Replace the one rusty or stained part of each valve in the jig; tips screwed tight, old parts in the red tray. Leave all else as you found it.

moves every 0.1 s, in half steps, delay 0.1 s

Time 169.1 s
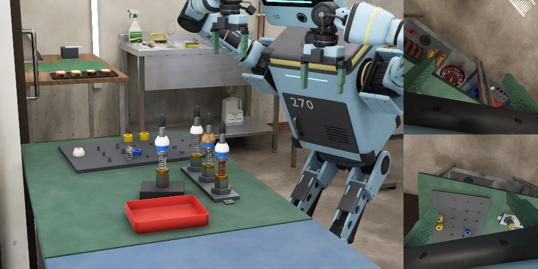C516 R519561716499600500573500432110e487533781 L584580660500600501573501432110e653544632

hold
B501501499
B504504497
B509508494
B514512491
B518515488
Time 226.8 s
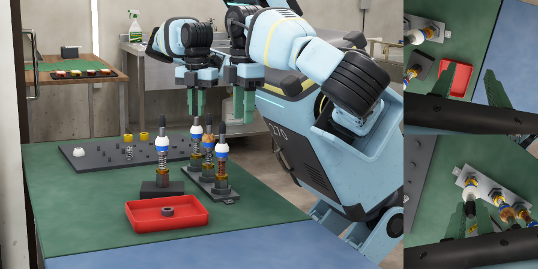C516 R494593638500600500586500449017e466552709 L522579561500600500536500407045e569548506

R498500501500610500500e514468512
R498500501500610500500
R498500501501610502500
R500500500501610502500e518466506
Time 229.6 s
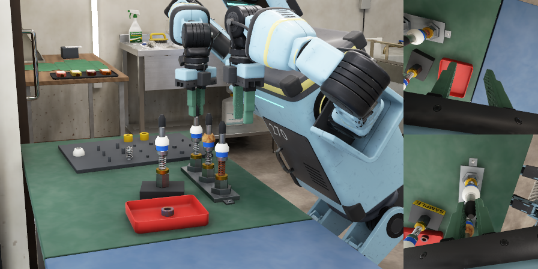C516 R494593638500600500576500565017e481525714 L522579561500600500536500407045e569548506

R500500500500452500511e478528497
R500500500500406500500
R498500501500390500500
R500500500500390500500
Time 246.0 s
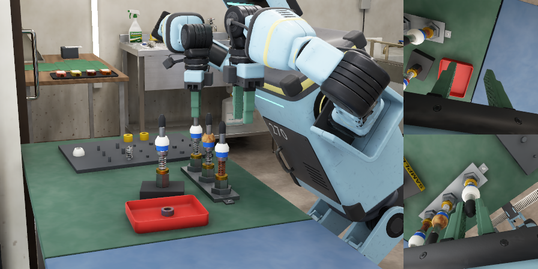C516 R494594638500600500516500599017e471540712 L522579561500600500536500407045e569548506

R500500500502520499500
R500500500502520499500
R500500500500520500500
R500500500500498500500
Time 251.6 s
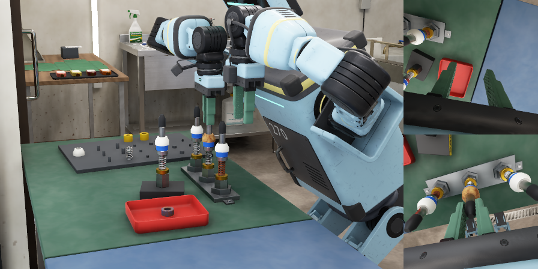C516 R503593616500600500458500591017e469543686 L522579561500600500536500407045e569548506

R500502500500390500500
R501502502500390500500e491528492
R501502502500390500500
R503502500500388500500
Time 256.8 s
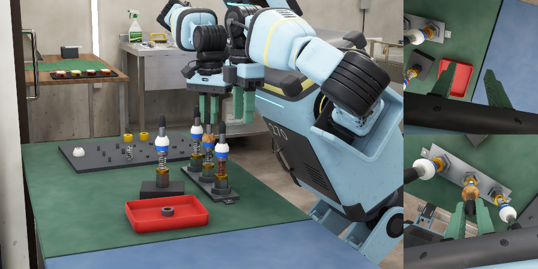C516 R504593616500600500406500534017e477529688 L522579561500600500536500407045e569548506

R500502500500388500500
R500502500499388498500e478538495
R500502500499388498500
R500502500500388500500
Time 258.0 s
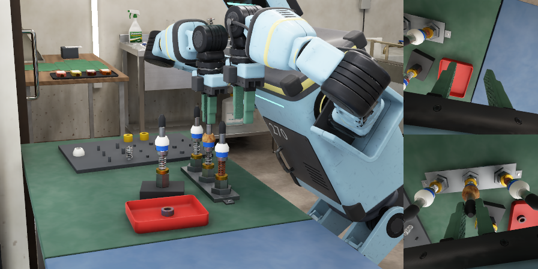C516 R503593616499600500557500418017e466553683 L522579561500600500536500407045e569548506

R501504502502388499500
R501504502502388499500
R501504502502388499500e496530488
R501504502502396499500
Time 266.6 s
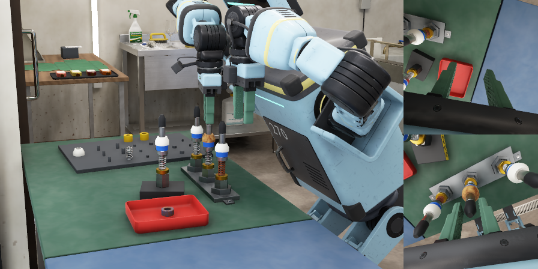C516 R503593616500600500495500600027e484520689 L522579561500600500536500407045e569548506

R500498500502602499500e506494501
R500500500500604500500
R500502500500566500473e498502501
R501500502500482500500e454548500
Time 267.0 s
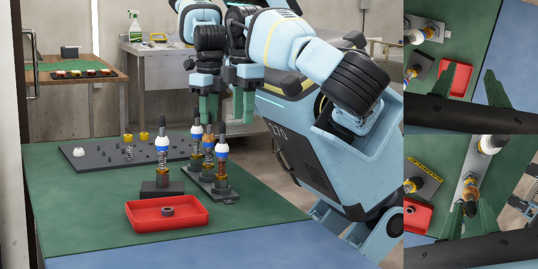C516 R503593616500600500564500577027e487518689 L522579561500600500536500407045e569548506

R498500501500416500500
R497502500500392500500
R502502499500388500500
R502502499500388500500
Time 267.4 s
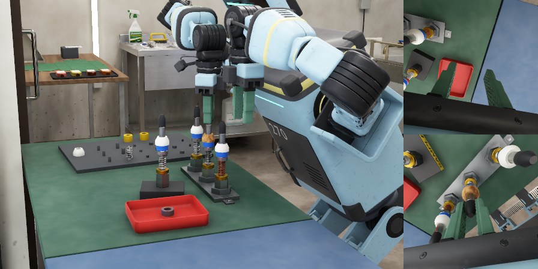C516 R503593616500600500510500599017e478528689 L522579561500600500536500407045e569548506

R500502500500388500500
R500502500500390500500e478536497
R500502500500390500500
R500502500500390500500
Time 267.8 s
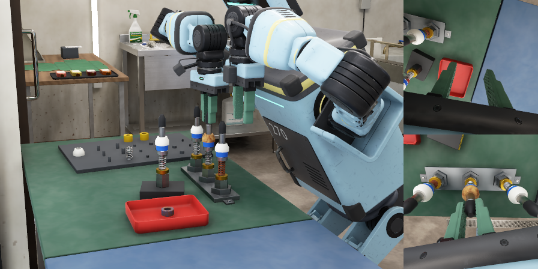C516 R503592616500600500433500575017e473537687 L522579561500600500536500407045e569548506

R500502500499390498500
R501502502499390498500e485534494
R501502502500390500500
R500502500500390500500
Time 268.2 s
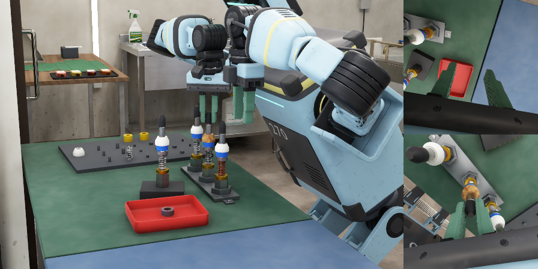C516 R503592616500600500400500501017e469545685 L522579561500600500536500407045e569548506

R500502500500390500500
R501504502502390499500e493528488
R503504500502390499500
R503504500500390500500
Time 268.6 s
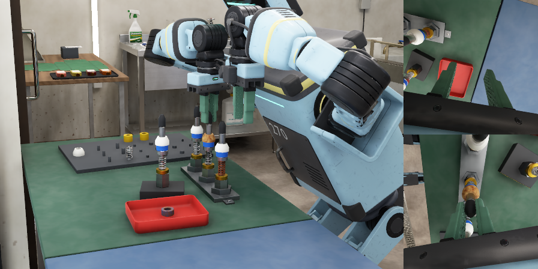C516 R503592616500600500432499427017e467552683 L522579561500600500536500407045e569548506

R501504502502390499500
R501504502502388499500
R501504502502390499500
R501504502502392499500e498522488
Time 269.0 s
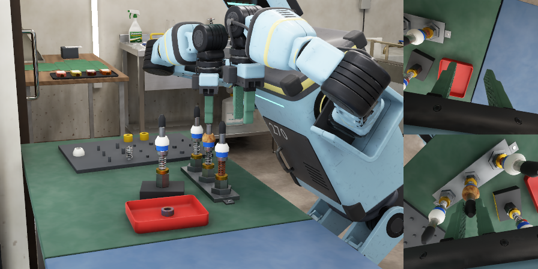C516 R503592616499600499508499400017e465559680 L522579561500600500536500407045e569548506

R501504502502394499500e500500500
R501504502502396499500e500500500
R501504502502396499500e500504497
R501504502502394499500e499510496
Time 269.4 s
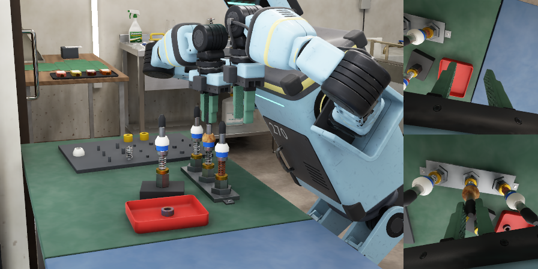C516 R503592616500600499576500435017e465561679 L522579561500600500536500407045e569547506

R501504502502394499500e499494506
R500504500500392500500
R500502500500402500500e499510496
R500498500502440499500
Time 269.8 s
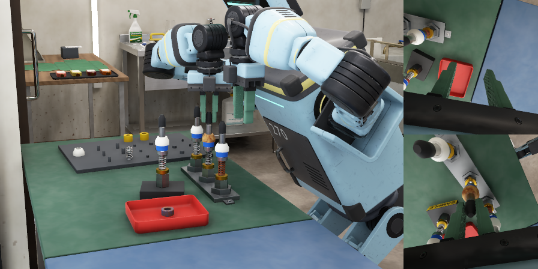C516 R503592616500600499600500509017e465561679 L522579561500600500536500407045e569548506

R500494500e501488504
Re502482506
hold
hold
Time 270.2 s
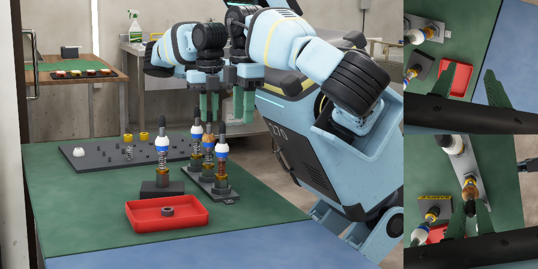C516 R503591616500600500596500526017e465560679 L522579561500600500536500407045e569548506

hold
R491476505500508500500e505464516
R477460513500520500500e508446532 L498500504
R453482527498542501500 L491502525
R427518543500562500500 L483506549
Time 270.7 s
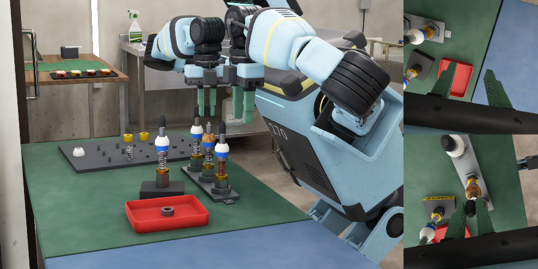C516 R501587617500600500598500519017e466554683 L521579561500600500536500407045e569548506

R414540550500572500500 L470506575
R414546550500574500500 L465508591
R416548549500576500500e494524576 L466508599e422464559
R414550550501576502500e499522572 L464508600e424466565
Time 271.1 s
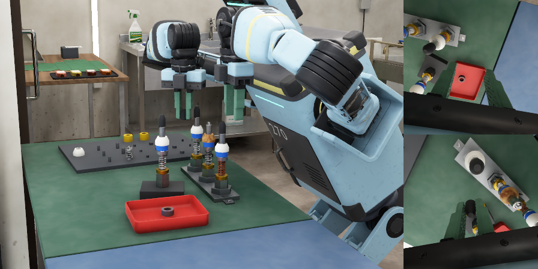C516 R484593627500600500595500469017e463558699 L516580576500600500536500407045e556543514

R419558549501572502500e501528566 L464508600e426472571
R424566545500566500500 L463510598e430478573
R431576539500560500500 L465508597e436482577
R440586534501552502500 L466508593e443486576
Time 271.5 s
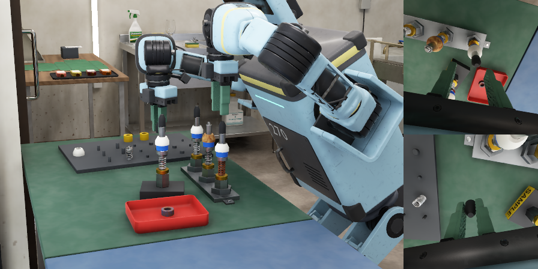C516 R466606637501600500565500424017e463564713 L508582598500600499536499407045e539536529

R457590526501538502500 L474508574e457492562
R470584516500526503500 L481504551e474494544
R483576508498514501500 L490502526
R495564504
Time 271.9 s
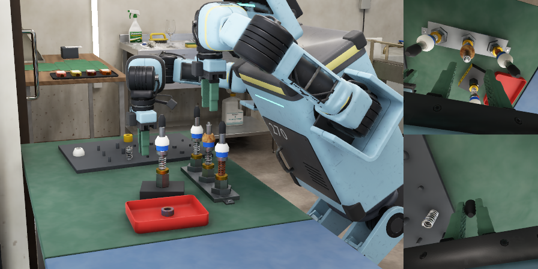C516 R456625643500600500538500408017e463573720 L502584614500600499536499407045e529534543

R500544500
R502526499501500502500
L502500499502500499500
hold
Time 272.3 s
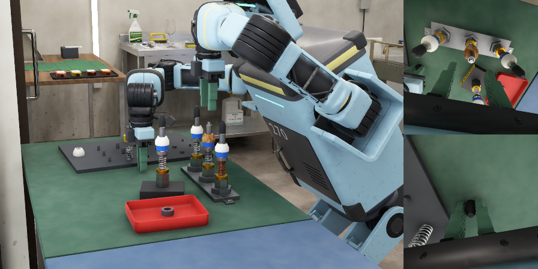C516 R455635643500600500536500407017e463578720 L501584615500600500536500407045e529534544

hold
hold
R500500500
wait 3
R500500500500500500515 L500522500
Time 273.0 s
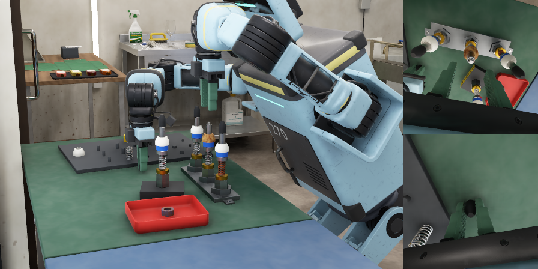C516 R455635643500600500536500407017e463578720 L501584615500600500536500407045e529534544

R500496500 L500546500
R500478500 L500562500
R499458498 L500566500
R491442505 L501564502
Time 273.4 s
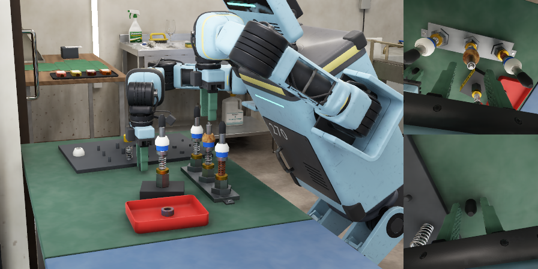C516 R455633643500600500536500407032e463578720 L501592615501600500536500407045e527538543

R479438512500502500514 L501554502e490518497
R461452521 L500540500
R444472529500502500500 L500526500
R429490539500504500500 L500514500
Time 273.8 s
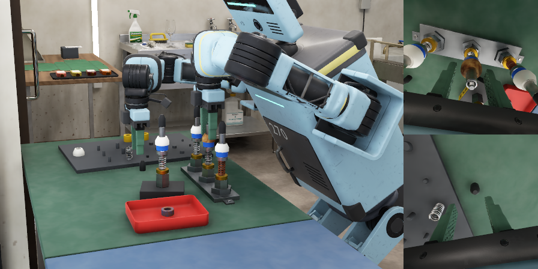C516 R450621646499600500535500406046e464573722 L501604615500600500536500407045e525542543

R418498545500506500500 L500504500500500500460
R412502547500506500500 L500500500500500500460
R410502548500506500500 L500500500500500500460
R410506548500506500500 L500500500500500500466
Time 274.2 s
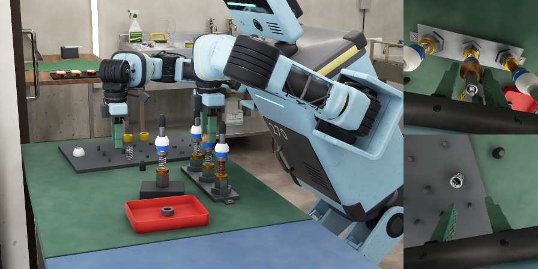C516 R433620654500600500532500405046e465573725 L501606615500600500536500407034e524543543

R410508548501506502500e496494488
R410508548501506502500
R415506544501506502500
R433508535
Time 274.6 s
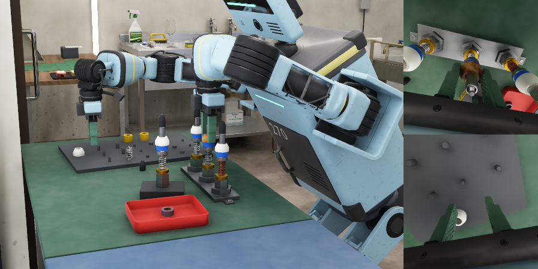C516 R413621665501600500527500404046e464573723 L501606615500600500536500407033e524543543

R453506524500502503500
R476502511
hold
hold
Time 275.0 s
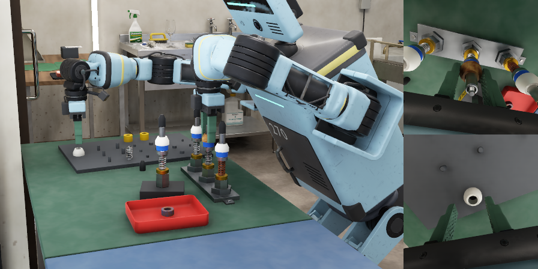C516 R403622671500600500525500403046e463573719 L501606615500600500536500407033e524543543

hold
R499516496 L500472500
R499530493 L500442500
R501536494 L499416498
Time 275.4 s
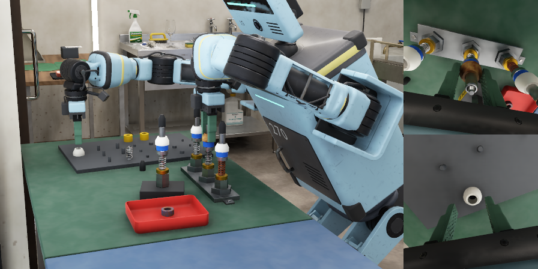C516 R402623670500600500525500403046e463574719 L502604615501600500536500407033e525542543

R500534497 L498406488e526460500
R500530497 L492426458e534474475
R502520499 L486458424e537498450
R499510498 L483482404e539516436
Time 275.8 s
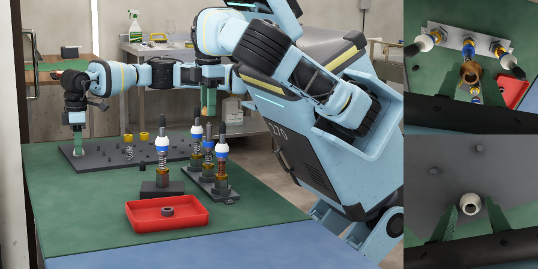C516 R403631669500600500525500403046e463577718 L501586611500600500536500407033e530536541

R499502498500500500460 L482498400e540522435
R500500500502500499460 L481516402
R501500502500500500460 L483532404498500501500
R500502500500500500490 L482552410
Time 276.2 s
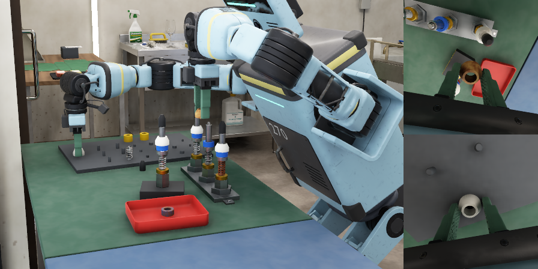C516 R402632669500600500525500403035e463577718 L497585590500600501536500407033e539540527

R500500500500500500490 L483566414
R500500500500500500490 L484572418
L485574420e533544461
L486576424e532538467
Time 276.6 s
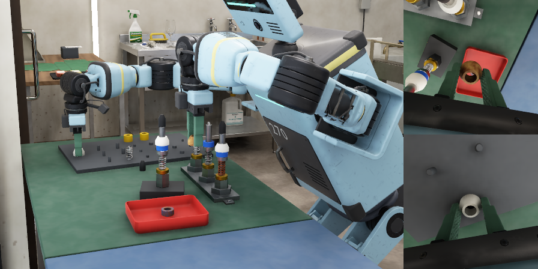C516 R403632669500600500525500403034e463578718 L494598570500600500536500407033e546552515

L485572430
L488560443
L492542461
L497520480
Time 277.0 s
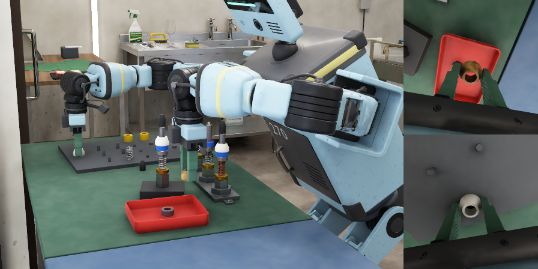C516 R403632669500600500525500403034e463577718 L491614555500600500536500407033e552560509

L499506493
L500500500
hold
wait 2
R500474500 L501520502
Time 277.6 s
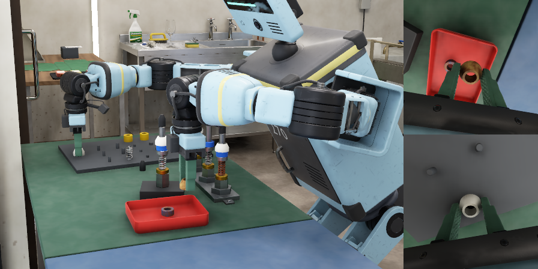C516 R403632669500600500525500403034e463577718 L491617552500600500536500407033e553562508

R505448496 L501542502
R526432485 L502556499
R552432472 L502562499501500502500
R571444461500498500500 L502556499
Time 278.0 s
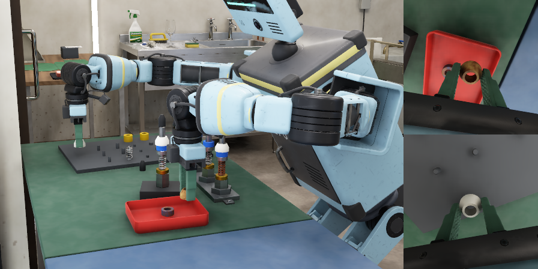C516 R405623668500600500525500403034e463574719 L491624553500600500536500407033e552565508

R584460454500496497500 L500544500e499512498
R590466449500496497500 L498528501
R590466449 L500516500
R590466449499498498500 L501508502
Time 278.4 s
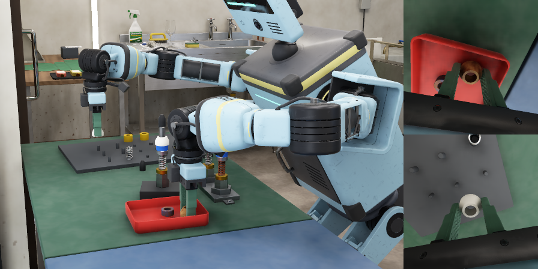C516 R422612659499600500527500404034e465569723 L491634552500600500536500407033e552569507

R588466450499496498500e500478490 Le500500500
R587466449e499476483
R589466448499498498500e497474474
R590468449500496497500
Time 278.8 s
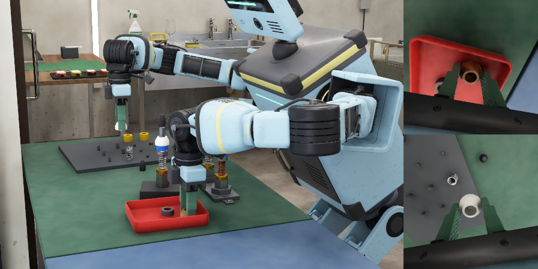C516 R442605648499600500529500404034e465565721 L491635553500600500536500407033e552570507

R588462450
R588466450500498500500
R589466448500496500500
R590466449
